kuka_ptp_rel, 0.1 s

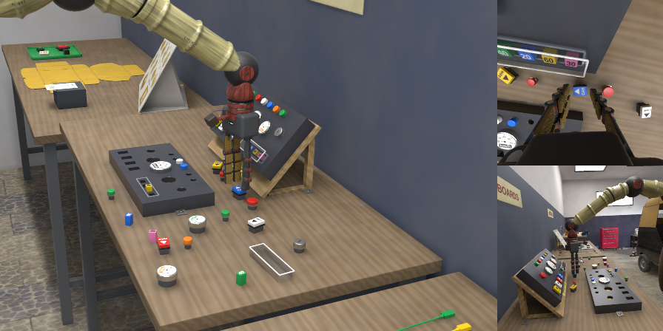R joints 23 50 20 55 0 55 -15, 737 -295 914, 0 0 -100, -14 -99 0, 43. Torso joints 279. Camera -248 -1361 1545, 64 67 -38, 73 -68 2

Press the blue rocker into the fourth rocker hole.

PTP_REL {A1 0.03, A2 0.52, A3 -0.03, A4 -0.31, A5 0.03, A6 -0.08, A7 -0.38}
GRIP(27.5)
